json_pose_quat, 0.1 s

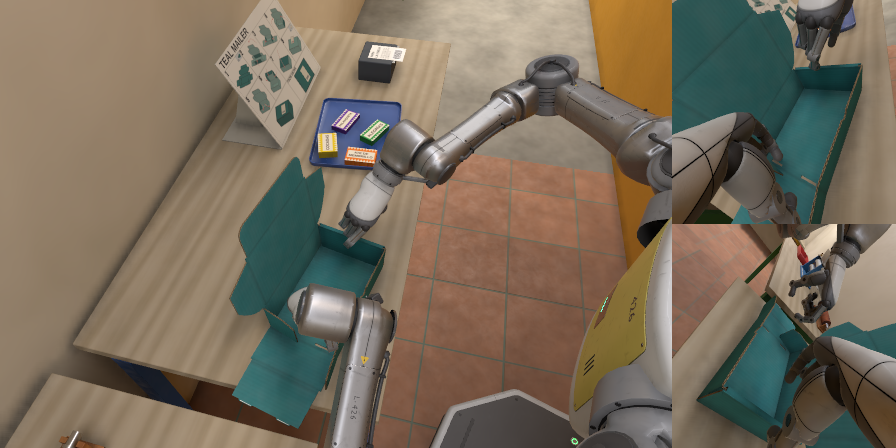R 595 -116 119, 32 0 -95, 3 100 1, 38, tips 13 13 128, 16 87 128, 7 48 78, -11 44 71. L 539 121 115, -15 4 -99, -86 49 15, 28, tips 15 -20 122, 17 -81 124, 6 -47 80, -11 -43 71. Base. Camera 283 445 957, 34 -52 -78, -86 -52 -3
{"right": {"position": [0.595, -0.116, 0.119], "rotation": [0.162, 0.013, 0.987, 0.002], "gripper": 0.038, "thumb": [0.013, 0.013, 0.128], "index": [0.016, 0.087, 0.128], "middle": [0.007, 0.048, 0.078], "ring": [-0.011, 0.044, 0.071]}, "left": {"position": [0.539, 0.121, 0.115], "rotation": [0.054, 0.501, -0.862, -0.055], "gripper": 0.028, "thumb": [0.015, -0.020, 0.122], "index": [0.017, -0.081, 0.124], "middle": [0.006, -0.047, 0.080], "ring": [-0.011, -0.043, 0.071]}, "base": [0.000, 0.000, 0.000]}

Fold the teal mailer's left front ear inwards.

{"right": {"position": [0.597, -0.107, 0.116], "rotation": [0.149, 0.086, 0.985, 0.000], "gripper": 0.049, "thumb": [0.010, 0.004, 0.134], "index": [0.016, 0.092, 0.135], "middle": [0.007, 0.047, 0.079], "ring": [-0.011, 0.043, 0.070]}, "left": {"position": [0.527, 0.134, 0.109], "rotation": [0.066, 0.564, -0.820, -0.072], "ring": [-0.011, -0.043, 0.072]}}
